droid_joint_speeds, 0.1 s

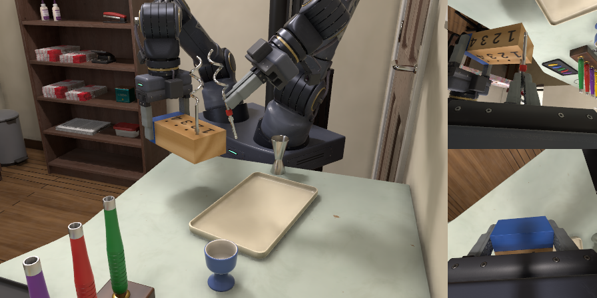R joints -39 67 26 44 -35 90 -38, 461 206 934, -1 0 -100, -99 -12 1, 80. L joints 21 -12 -13 112 32 48 -75, 405 366 1027, 69 -30 -66, 33 94 -9, 5. Torso joints 415. Camera 808 924 1216, -53 -76 -39, -82 57 0

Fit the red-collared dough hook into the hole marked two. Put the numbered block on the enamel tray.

[-0.06, -0.07, -0.10, -0.02, 0.14, 0.05, 0.67, 0.36, -0.43, -0.02, -0.06, 0.05, 0.85, -0.18, -0.76, 1.00, -0.001]
